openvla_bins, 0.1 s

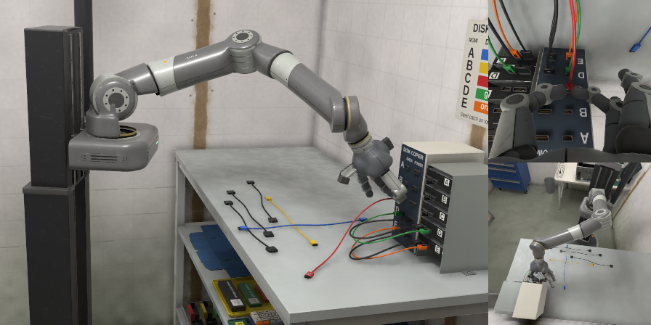R 391 88 1591, 54 74 40, -29 -28 92, 7, tips 0 -17 158, 30 96 176, 0 13 160, -30 97 176. Base. Camera 613, 5 -97 -26

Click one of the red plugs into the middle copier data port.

129 128 128 128 128 128 0 128 128 128 128 128 128 128 128 128 128 128 128 128 128 128
